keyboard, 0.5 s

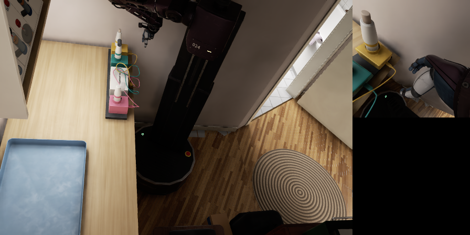R 95 1125 1398, -5 96 -28, -12 27 96, 50, tips 13 8 104, 19 70 105, 5 70 105, -8 34 55, -18 32 49. Base. Camera 1290, 19 77 61, 97 -24 0

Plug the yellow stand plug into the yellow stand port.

> d1 r1 x1 ring 0 -1 0 little 0 1 1
